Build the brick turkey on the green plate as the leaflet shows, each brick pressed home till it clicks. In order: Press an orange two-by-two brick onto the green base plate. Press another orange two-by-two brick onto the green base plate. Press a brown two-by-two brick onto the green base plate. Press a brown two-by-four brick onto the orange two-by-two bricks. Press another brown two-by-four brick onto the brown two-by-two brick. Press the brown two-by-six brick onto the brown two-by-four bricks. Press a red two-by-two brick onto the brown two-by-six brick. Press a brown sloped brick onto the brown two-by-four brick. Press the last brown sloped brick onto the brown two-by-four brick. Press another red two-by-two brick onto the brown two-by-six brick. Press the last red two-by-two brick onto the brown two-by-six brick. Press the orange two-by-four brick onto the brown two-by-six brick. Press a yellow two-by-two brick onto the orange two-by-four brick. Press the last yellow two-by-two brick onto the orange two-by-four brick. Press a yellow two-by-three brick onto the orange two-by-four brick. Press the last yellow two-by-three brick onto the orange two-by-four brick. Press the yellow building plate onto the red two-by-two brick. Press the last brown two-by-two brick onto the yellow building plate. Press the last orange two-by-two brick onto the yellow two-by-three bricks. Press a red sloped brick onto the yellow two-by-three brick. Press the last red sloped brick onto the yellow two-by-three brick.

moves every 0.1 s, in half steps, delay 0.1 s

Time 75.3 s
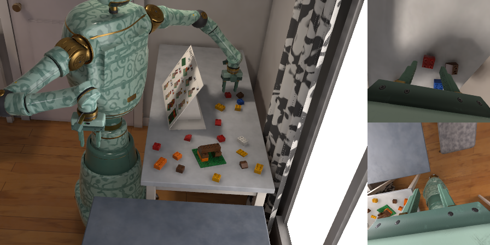C537 R434741530500600500400500499046e364703535 L589807741500600499598500519057e535703746

hold
hold
hold
L497510496
L496520494500498500500
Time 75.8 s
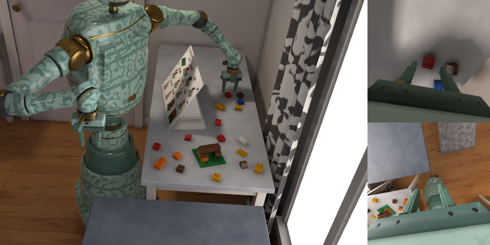C537 R434741530500600500400500499046e364703535 L589807741500600499598500519057e535704746

L497524496
L500522500
L500518500
L500512500500500500460
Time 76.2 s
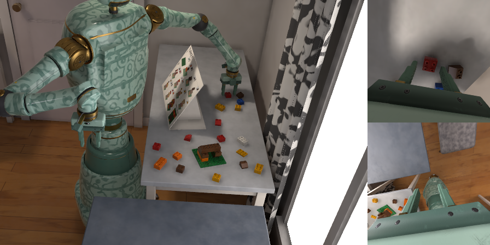C537 R434741530500600500400500499046e364703535 L588812740500600499598500520057e536708743

L500506500500500500460
L500504500500500500460
L499502502500500500490
L499502502500500500490
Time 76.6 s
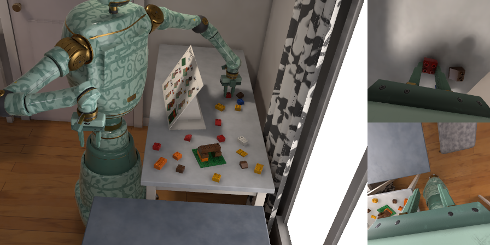C537 R434741530500600500400500499046e364703535 L588814740500600499598500520031e537709742

L500502500501500498490
hold
L500502500500500500500
hold
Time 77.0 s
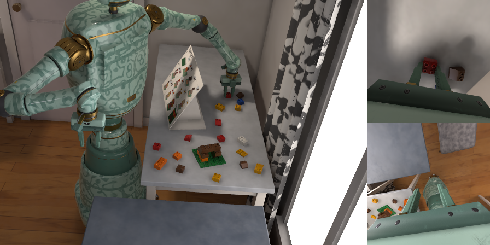C537 R434741530500600500400500499046e364703535 L588814740500600500598500520031e536709742

hold
hold
L497478496500498500500
L493452487500494500500
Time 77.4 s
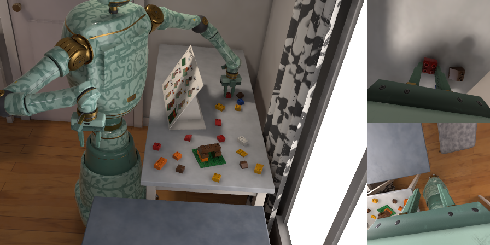C537 R434741530500600500400500499046e364703535 L588812740500600500598500521031e536707743

L480438460500492500500
L467438433500490500500
L459448418499488502500
L458456411499488502500
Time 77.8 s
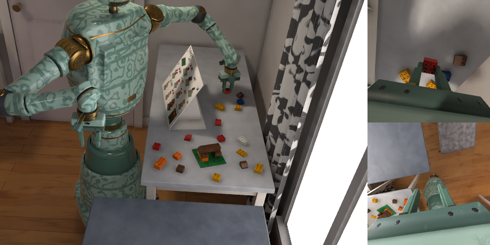C537 R434741530500600500400500499046e364703535 L582799727501600500596499528031e532697751

L457462408499490502500
L455464412499490502500
L461470424499488502500
L470478440499488502500
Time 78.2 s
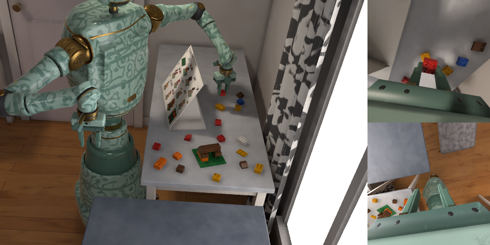C537 R434741530500600500400500499046e364703535 L574792710500600500594500535030e532695752

L484488465
hold
L500500500500500500500
hold
hold
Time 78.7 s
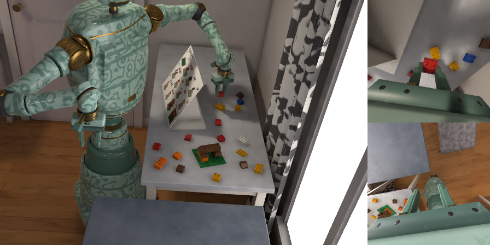C537 R434741530500600500400500499046e364703535 L571790704500600500592500539030e533696751

B500499498
B503499490
L497498501 B509498474
B514496458
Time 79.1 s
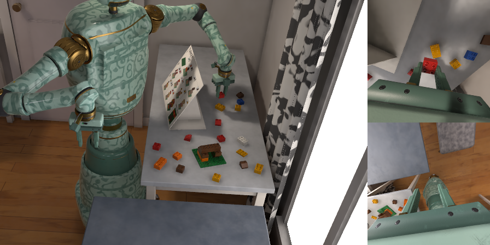C537 R430741529500600500400500503046e360703536 L574790698500600499594500535030e537695745

B518494446
B520494439
B520494438
B518494445
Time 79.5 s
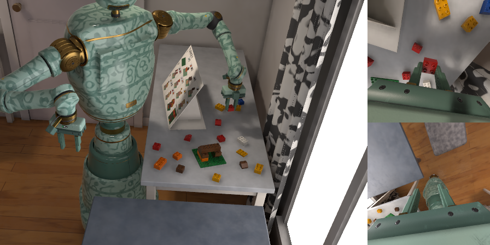C537 R415741524500600500402500518046e349703541 L583790668500600500598500521030e552696725

B515495457
B509497473
B503499489
hold
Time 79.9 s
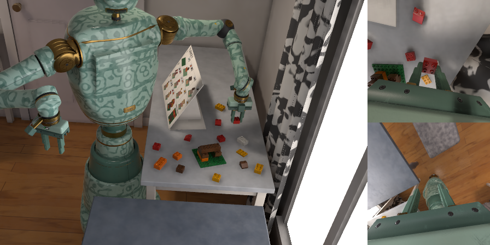C537 R404741522500600500404500529046e338703547 L586790646500600500600500509030e564696703

hold
L500500498
hold
hold
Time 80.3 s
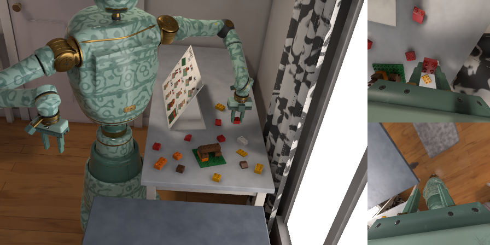C537 R404741522500600500404500529046e338703548 L587790646500600500600500509030e564696703

hold
L481498483500496500500
L460496459500490500500
L443494440500488500500
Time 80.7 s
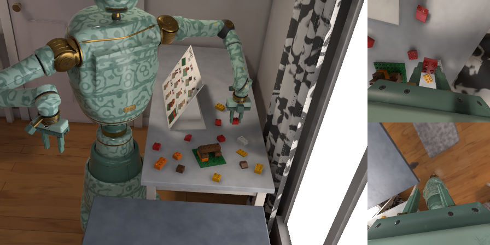C537 R404741522500600500404500529046e338703548 L582789642500600500599500513030e565696701

L429492429500488500500
L424494424500490500500
L426498422500490500500
L436508434500488502500
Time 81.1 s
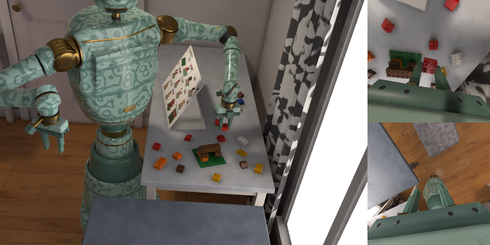C537 R404741522500600500404500529046e338703548 L568788628500600500598500520030e567700694

L450518449500488502500
L471526471498492500500
L490526490498494500500
L498516500
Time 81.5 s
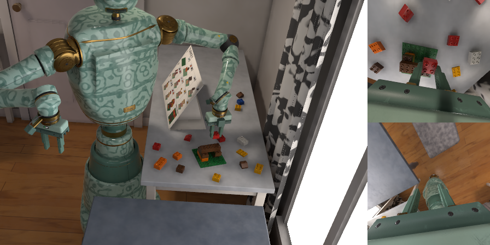C537 R404741522500600500404500529046e338703548 L559793619500600500596500528030e569705683

hold
hold
hold
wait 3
L498508498502498500500e502498488
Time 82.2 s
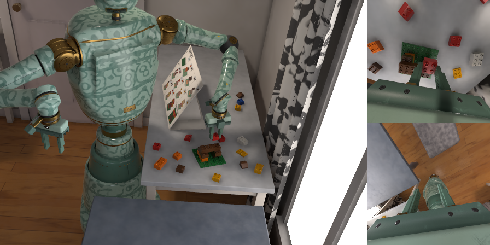C537 R404741522500600500404500529046e338703548 L559794619500600499596501529030e569706682

L497516493
L499520494
L500522498
L500518498
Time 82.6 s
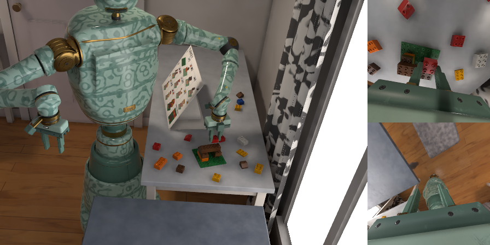C537 R404741522500600500404500529046e338703548 L559799617499600501595500530030e569708679

L501512496
L501508496
L500506498
L500504500
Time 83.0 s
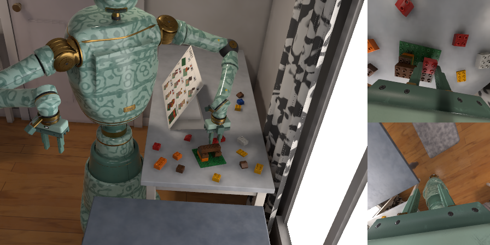C537 R404741522500600500404500529046e338703548 L559801617499600500595501530030e569709678

L500504502
L500506502
L500510500
L500512500
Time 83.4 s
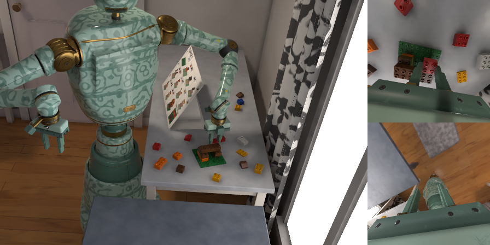C537 R404741522500600500404500529046e338703548 L559802617499600500596500530030e568710678

L500512500
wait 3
L500508502
L500506502
L500504502
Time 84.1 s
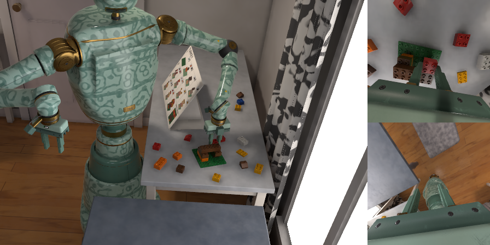C537 R404741522500600500404500529046e338703548 L559802617499600500596501530030e568710677

L500504500500500500514
L500502500
L500498502
L500496502
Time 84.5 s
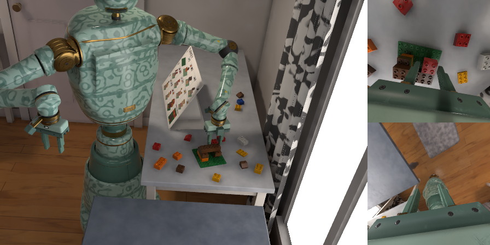C537 R404741522500600500404500529046e338703548 L559803617499600500596501529044e568710677

L500494500
L500478500
L508460501
L536458500
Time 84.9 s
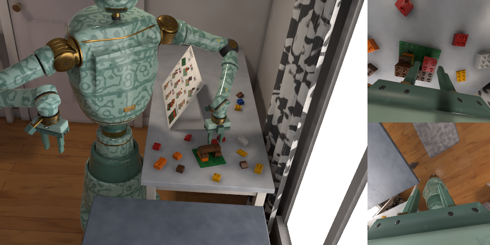C537 R404741522500600500404500529046e338703548 L560799617499600500596501530044e569709678

L565468501500500500513
L582488496
L587508488
L580516471500500498500
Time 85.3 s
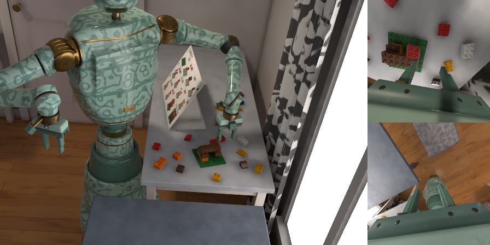C537 R404741522500600500404500529046e338703548 L574794616499600500596501530057e569705680

L571518453
L558518435
L545522427
L533530437
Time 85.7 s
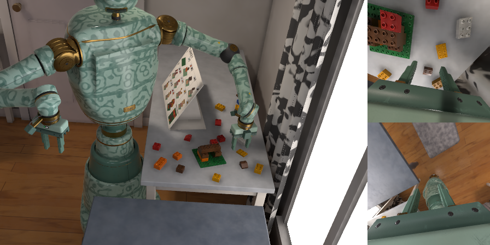C537 R404741522500600500404500529046e338703548 L589798605499600500596501529057e569710668

L522534455
L510532475
L502526490
L498516498
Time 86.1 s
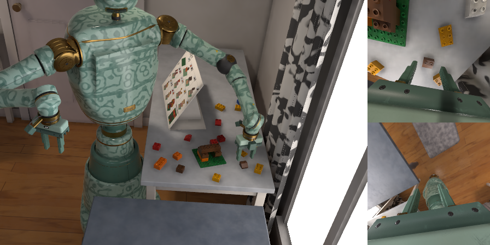C537 R404741522500600500404500529046e338703548 L594805596499600500596500529057e565716653

hold
L500500500
hold
hold
L500510498500502500500
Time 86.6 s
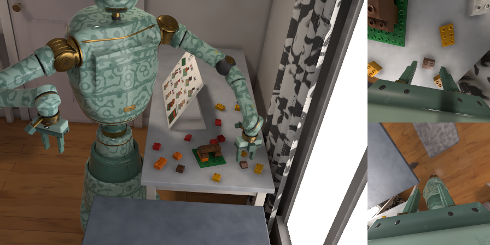C537 R404741522500600500404500529046e338703548 L594807596500600500596500530057e564717652

L501522494
L501526496500502500500
L498524500
L500518502
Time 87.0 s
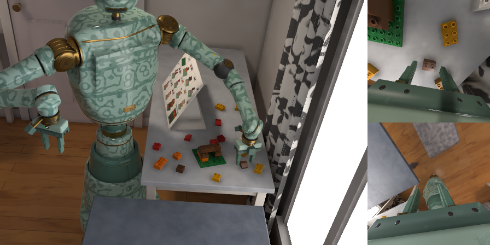C537 R404741522500600500404500529046e338703548 L594812596500600500596500528057e562720649

L500512500498500500460
L500508500498500500460
L500504500500500498460
L500502500500500498490
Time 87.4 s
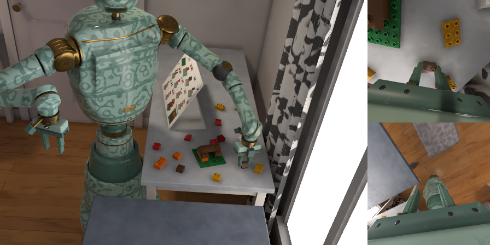C537 R404741522500600500404500529046e338703548 L594814595500600500596500528031e561722648

L500502500500500500490
L500502502500500500490
L500502502500500500500
hold
